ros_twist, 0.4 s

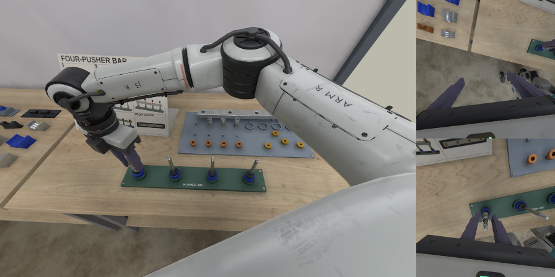R 443 112 74, 0 0 -100, -67 -74 0, 36. L 392 442 257, 0 0 -100, 0 -100 0, 128. Base. Head -20 50. Camera 142 -26 478, 60 -22 -77, -34 -94 0

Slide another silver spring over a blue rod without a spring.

right_twist: {linear: {x: 0.003, y: -0.004, z: 0.076}, angular: {x: 0.00, y: 0.00, z: 0.00}}
right_gripper: {position: 0.036}
left_twist: {linear: {x: 0.000, y: 0.000, z: 0.000}, angular: {x: 0.00, y: 0.00, z: 0.00}}
left_gripper: {position: 0.128}
cmd_vel: {linear: {x: 0.000, y: 0.000}, angular: {z: 0.000}}
head: {pan: 0.00, tilt: 0.00}
